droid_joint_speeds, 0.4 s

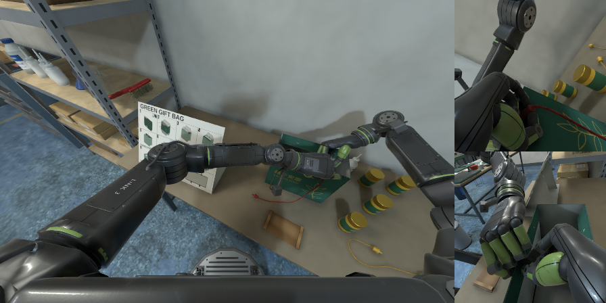R joints 44 59 -36 72 120 -104 -35, 388 -338 975, -62 33 -71, 48 88 0, 0, tips 14 40 125, 17 53 126, 6 44 74, -10 40 66, -21 39 59. L joints 69 -9 -93 72 122 -16 -82, 368 -337 957, 21 -65 -73, 44 73 -52, 2, tips 21 -34 106, 18 -58 108, 6 -45 63, -10 -43 56, -22 -42 51. Torso joints 447. Base. Head 0 50. Camera 100 -4 1411, 64 0 -77, 0 -100 0

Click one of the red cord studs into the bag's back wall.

[0.06, -0.05, -0.03, -0.07, -0.03, -0.09, -0.05, 0.93, 0.001, -0.033, -0.001, -0.004, 0.042, 0.003, 0.002, -0.001, 0.001, 0.000, 0.000, 0.000, 0.000, 0.000, 0.000, 0.00, 0.00, 0.00, 0.00, 0.00, 0.00, 0.00, 1.00, 0.000, 0.000, 0.000, 0.000, 0.000, 0.000, 0.000, 0.000, -0.003, 0.000, 0.000, 0.000, 0.000, 0.000, 0.000, 0.000, 0.000, 0.000, 0.000, 0.00, 0.00]
